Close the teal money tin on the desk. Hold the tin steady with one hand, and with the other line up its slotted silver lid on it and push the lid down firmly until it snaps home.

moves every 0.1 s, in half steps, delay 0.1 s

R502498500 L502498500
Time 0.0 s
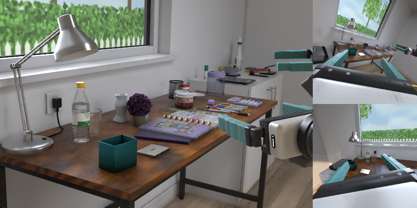C513 R595530554403507522520481596110e673444507 L544540412471507595595487530110e583449353

R488510503498502498500 L497506513500498500500
R466526505494504493500 L489520533498494500500
R444542508493508489500 L479530554498492500500
R433552511491510486500 L476536565496490501500
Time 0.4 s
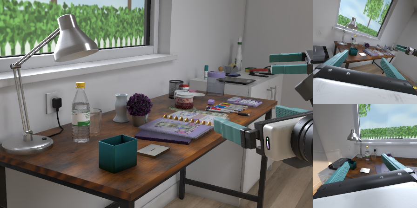C513 R588536555404512524522483596110e669446510 L541544419468508594593488533110e578452354

R425556513488510484500 L473542574496488501500
R423560513488510484500 L472546578496486501500
R419562512488512484500 L471546580496486501500
R419562512488512482500 L469546581496488501500
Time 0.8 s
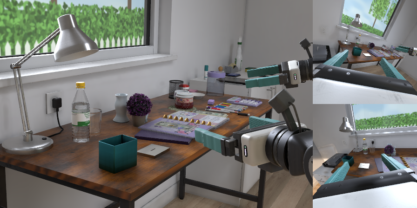C513 R570549558408525530528489595110e658451515 L534553436459510591590489542110e565460359

R419562512488512482500 L469546581494486501500
R421564513488512482500 L471546580494486501500
R421564513488512482500 L471546580497486503500
R421564512488512484500 L469546581497486503500
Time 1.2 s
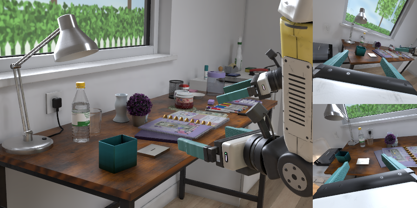C513 R552564562415540534534494594110e644457518 L527564455450512586586492551110e552472371

R421564512488512484500 L469546581496486501500
R423566513490512484500 L469544581496486501500
R425568511490512484500 L469544581494486501500
R426570510488512484500e402550473 L469544581494486501500
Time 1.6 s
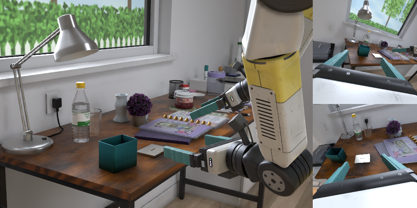C513 R534579564423553537542497591110e627467518 L520575473442514580580494559110e543484388

R429568512488512484500e392554456 L469544581496486501500
R429566512490510484500e397560453 L468546579496486501500
R435560510491510486500e413562460 L470544578496486501500
R444550508493510489500e431560468 L470542578496488501500e488564556
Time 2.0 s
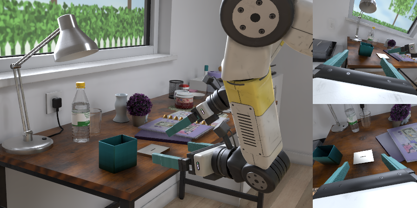C513 R518594567433564537548500588110e606479509 L513585491434516574574497567110e540496404

R457540508496508491500e448554479 L470542578496488501500e468616485
R466532505496506493500e462548486 L464542578496488501500e460674429
R476520503497504495500e476536493 L455536574498490502500e477688435
R493508504 L450530571498492502500e500662473
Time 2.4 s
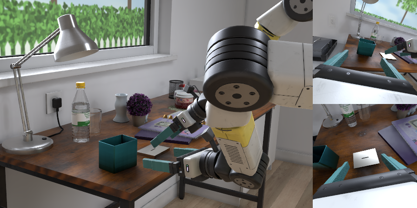C513 R510602568439570537552500585110e598488506 L506595509428517567568499573110e534528397

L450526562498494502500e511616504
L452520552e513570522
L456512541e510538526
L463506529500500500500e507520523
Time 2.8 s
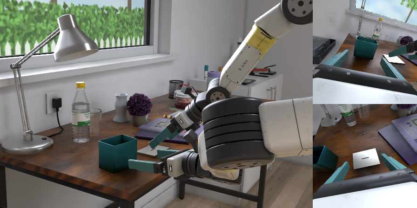C513 R510602568439570537552500585110e598488506 L495600521426517565566500575110e536546401

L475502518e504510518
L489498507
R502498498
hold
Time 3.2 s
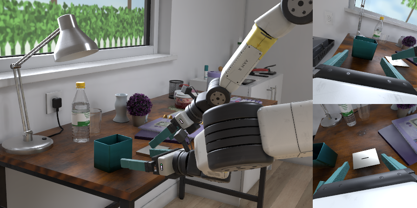C513 R510602569439570537552500585110e598488506 L492601524426518565566500575110e537547402

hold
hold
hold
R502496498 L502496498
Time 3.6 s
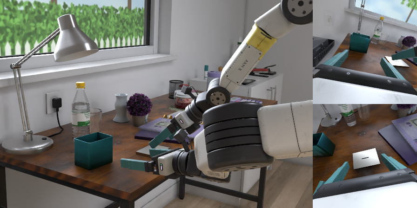C513 R510602568439570537552500585110e598488506 L492601524426518565566500575110e536547402

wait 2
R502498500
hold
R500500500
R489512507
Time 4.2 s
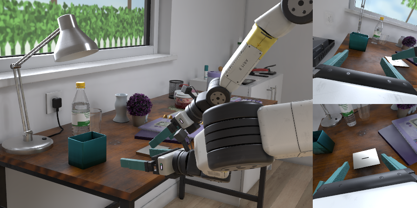C513 R510602568439570537552500585110e598488506 L492600524426518565566500575110e536546402

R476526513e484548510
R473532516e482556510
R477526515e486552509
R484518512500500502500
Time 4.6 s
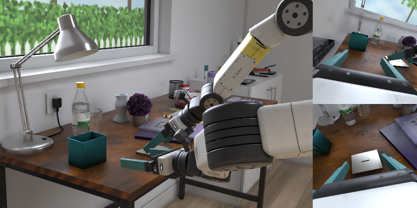C513 R504609572439570537552500585110e595498508 L492600524426518565566500575110e536546402

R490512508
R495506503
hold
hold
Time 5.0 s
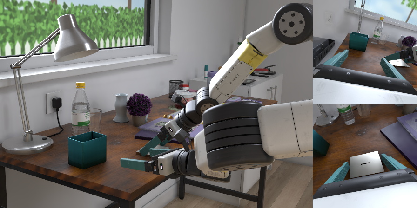C513 R502610573438569537552500585110e594501509 L492600524426518565566500575110e536546402

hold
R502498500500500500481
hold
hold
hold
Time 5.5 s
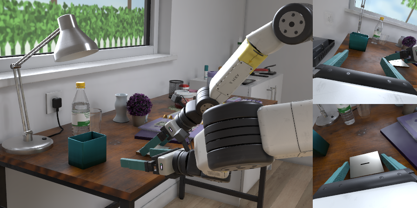C513 R503610573439569537552500585103e595501509 L492600524426518565566500575110e536546402

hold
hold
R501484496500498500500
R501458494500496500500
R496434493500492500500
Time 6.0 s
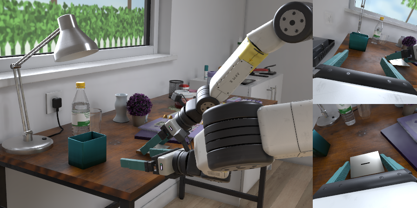C513 R502606573438569537551500586103e596498509 L492600524426518565566500575110e536546402

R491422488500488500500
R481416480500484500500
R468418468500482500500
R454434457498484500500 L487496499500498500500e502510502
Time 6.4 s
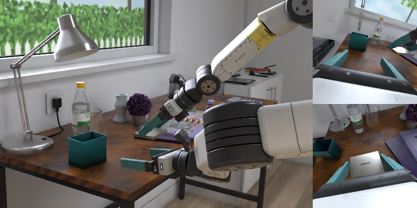C513 R497589569435569530541499591103e606489517 L492600524426518565566500575110e536546402

R436462444498488500500 L465494500e504516499
R426486435500490500500 L445492500500496500500e504518499
R423492429500490502500 L433490503e505520505
R426492433500490502500 L435494510502498500500e506516517
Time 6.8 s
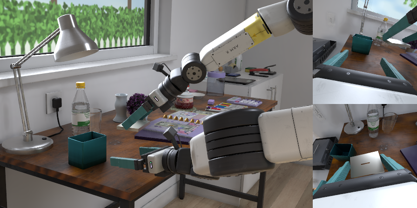C513 R482584556432570524533500594103e603495516 L481599524424518563564500577110e537550402

R426492435500490502500 L443500521500498502500e509512533
R434492441500492502500 L455502526e509510541
R443492447500494500500 L466504524e511510539
R454492457500494500500 L481502516
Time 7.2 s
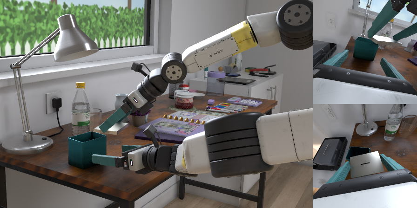C513 R466583543431570519527500596103e595504510 L469600530424517562563501577110e539551409

R464494465
R479496478500496502500
R493496487
hold
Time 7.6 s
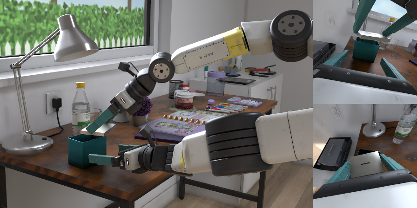C513 R460582538430569517524500597103e591510507 L469600531424517562563500577110e539552410

hold
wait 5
R503496497 L484502512
L467506526
L461506535
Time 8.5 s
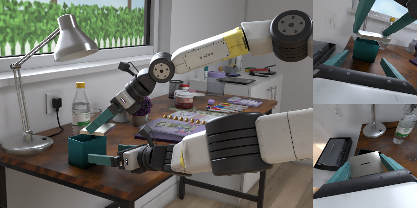C513 R460582538430569517524500597103e591509507 L466601533424517562563501577110e541553414

L461506535
L464508531
L471506525
L479504517502500498500
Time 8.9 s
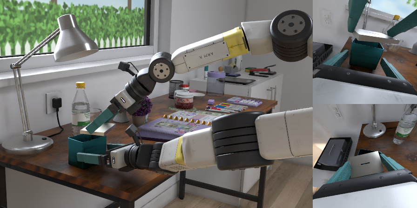C513 R460582538430569517524500597103e591509507 L457603540424517562563501577110e546555427

L486500511
R503498497
L502498502
hold
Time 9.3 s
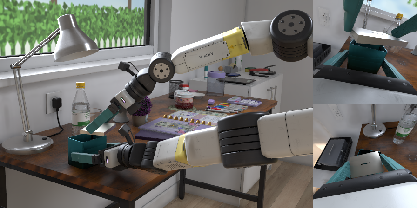C513 R460582538430569517524500597103e591509507 L454603543424517563564499577110e548556430

hold
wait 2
L503496497
hold
L503496497
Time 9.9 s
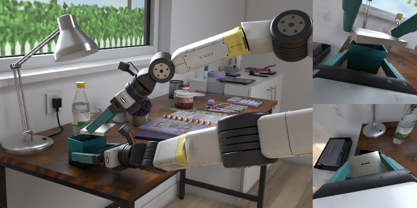C513 R460582538430569517524500597103e591509507 L454603543424517562563499577110e548556430

hold
hold
L503496497500500500478
hold
hold
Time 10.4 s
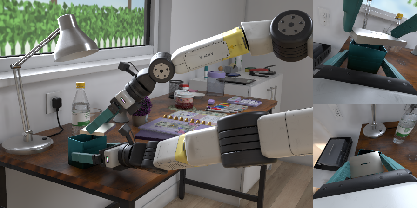C513 R460582538430569517524500597103e591509507 L454603542424517562563500577107e548556430

hold
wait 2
L504498499500498500500
L509496496500490500500
L517496492500482502500e513520511
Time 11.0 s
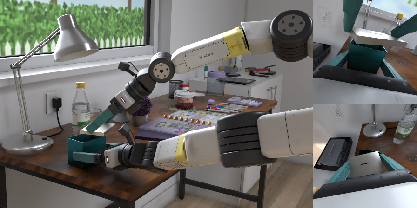C513 R460582538430569517524500597103e591509507 L454603542423517561562500578099e548556430

L520494489500476502500e523544511
L521494485500470500500e529546520
L523494485500468500500e532534534
R504498499 L524498487500470502500e537522545
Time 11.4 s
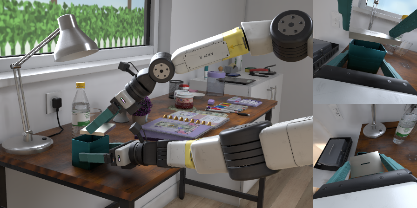C513 R460582538430569517524500597103e591509507 L459603540413518545546500589099e552563433

R500502500495502495500 L522500487500474502500e535514546
R498508502490502492500 L520500489500478500500e532508542
R501518504492500493500 L514498491500482500500
R503520503495500497500 L511498493500488502500
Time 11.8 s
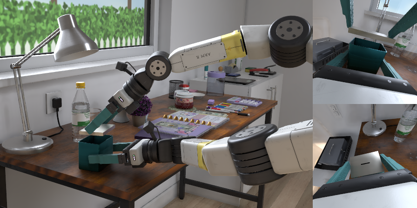C513 R460584539433573514525504597103e589517506 L463603538406518528528500596099e558565440

R503512497498500498500
hold
R503496497
hold
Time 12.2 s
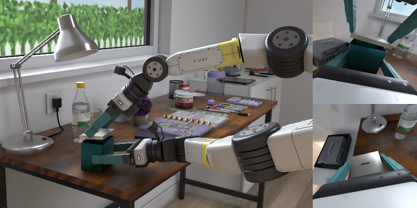C513 R460586539434574513525505597103e588519505 L463603537405517524525500597099e559566442

L503498497
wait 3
R505498497
hold
R505496497
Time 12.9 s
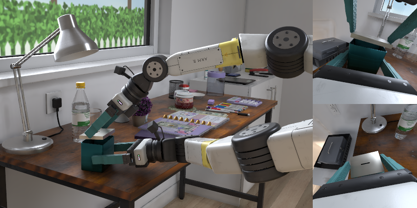C513 R460586539434574513525505597103e588519505 L463603537405517524525500597099e559566442

hold
hold
hold
R505508495
R505516495
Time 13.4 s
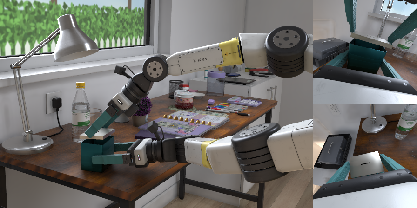C513 R460586539434574513525505597103e588519505 L463603537405517524525500597099e559566442

R507512492
R508502492
R508498492
hold
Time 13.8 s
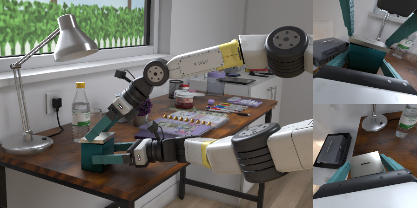C513 R460589538434574513525505597103e589519506 L464603537404517524525500597099e559566442

R507502494502500502500
R507504494505500503500
R505504497507500505500
R503506497510500506500
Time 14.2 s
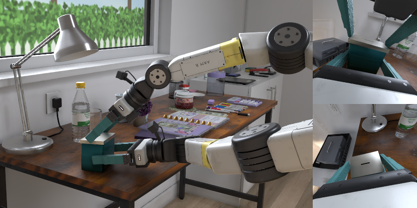C513 R460590538432572516525503597103e590516507 L464603537404517524525500597099e559566442

R503510497
R503514497
R506518499
R506524499
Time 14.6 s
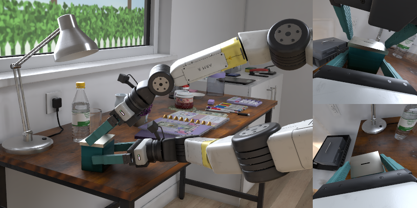C513 R460591538430569518525500597103e590515506 L464603537405517524525500597099e559566442

R505526497
R505524497
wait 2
R505512497
R505502497 L502500498
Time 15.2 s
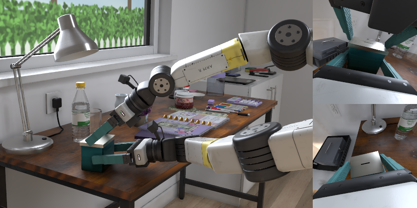C513 R460591538429568518525500597103e590515506 L464603537405517525525500597099e559566442

R505498497
R505494497
hold
hold
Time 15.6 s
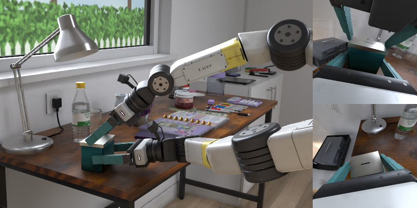C513 R460591538430569518525500597103e590515507 L464603537405517525525500597099e559566442

R505494497500500500510 L502502498500500500510
hold
hold
hold
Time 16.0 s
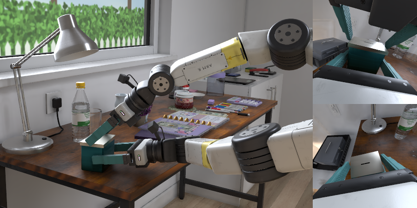C513 R460591538430569518525500597110e590514507 L464603537405517525525500597099e559566442

hold
L502496500
R511490495 L511492495
R525476490 L531486491
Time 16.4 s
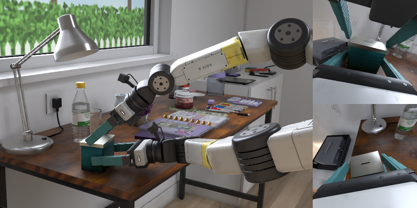C513 R461590538430570518525500597110e590513507 L464603537405517524525500597109e559566441

R536462488 L550484487
R546454486 L560484485
R550454485 L562484482
R550454485 L560482483
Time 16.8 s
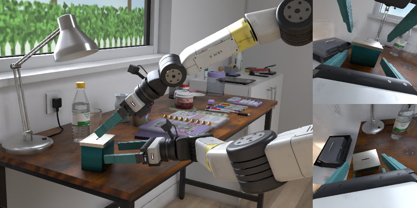C513 R470581535430569518525500597110e596495507 L476600534405517525525500597109e554569432

R544458486 L554484486
R536464488 L547488490
R525476490 L533492491
R513490495
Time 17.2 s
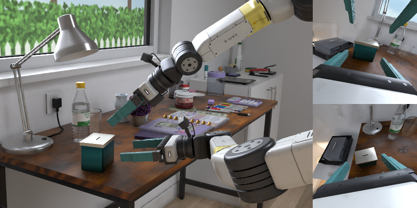C513 R478573533430569518525500597110e601482506 L486598531405517525525500597109e553570428

hold
hold
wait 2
L502498500
R500498498 L502498502
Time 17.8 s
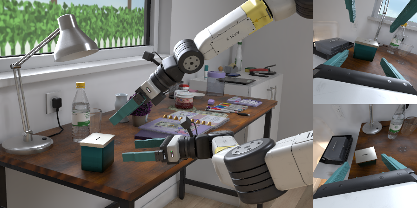C513 R478573533430570518525500597110e601482506 L486598531405517525525500597109e553570428

hold
hold
hold
hold
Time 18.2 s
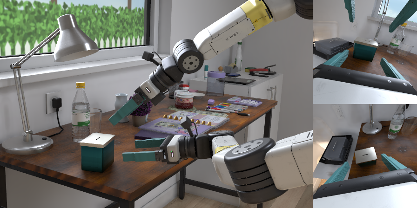C513 R478573533430570518525500597110e601483506 L486598532405517525525500597109e553570428

hold
hold
hold
hold
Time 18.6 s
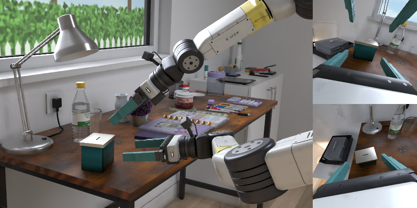C513 R478573533430570518525500597110e601483506 L486598532405517525525500597109e553570428

hold
hold
hold
hold
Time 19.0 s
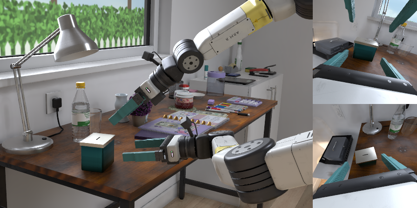C513 R478573533430570518525500597110e601483506 L486598532405517525525500597109e553570428

done
